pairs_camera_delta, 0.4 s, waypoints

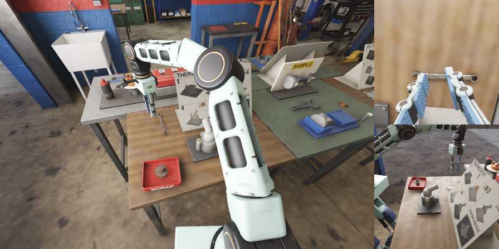R -174 -67 733, 1 71 70, -59 -56 58, 30. Base. Camera 1459, 0 -71 -71

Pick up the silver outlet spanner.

position x=+3 y=-14 z=+65 rotation rx=+0.0 ry=-36.4 rz=-35.8
